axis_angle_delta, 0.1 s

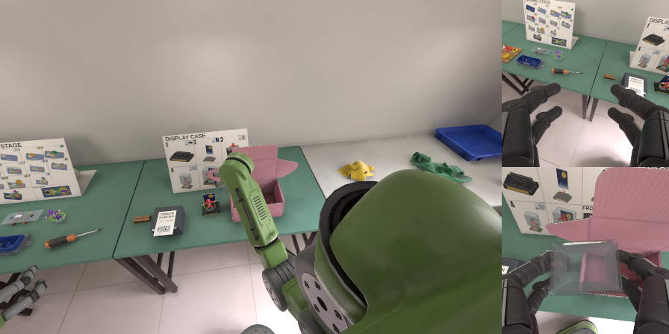R 564 -304 267, 57 -24 -79, -37 -93 2, 77, tips 18 -47 146, 18 46 146, -18 47 147, -18 -46 146. L 501 290 365, 80 -17 -58, -21 -98 0, 65, tips 19 41 147, 18 -41 147, -18 -41 147, -18 41 147. Base. Head -37 45. Camera 98 -49 848, 57 -42 -71, -60 -80 0

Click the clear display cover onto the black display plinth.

right position: 3.1 3.8 -2.3; rotation: 0.65 0.69 -0.33 3.8; gripper: 6.2; thumb: 0.0 4.1 -1.1; index: 0.0 -5.9 -2.2; middle: 0.0 -5.9 -2.2; ring: 0.0 5.9 -2.3
left position: 0.0 0.0 0.0; gripper: 6.6; thumb: 0.0 0.0 0.0; index: 0.0 0.0 0.0; middle: 0.0 0.0 0.0; ring: 0.0 0.0 0.0
base: 0.0 0.0 0.0
head: 0.2 0.0
